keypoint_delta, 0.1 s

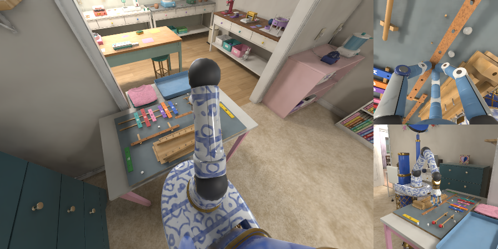R 59 652 608, 0 100 0, 44 0 -90, 5, tips 0 -18 146, 6 3 146, -6 3 146. Base. Camera 720, 0 80 60, 100 0 0

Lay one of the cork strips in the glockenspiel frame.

R496476483498501490502500506t500510496i488493492m512493493 B500500500
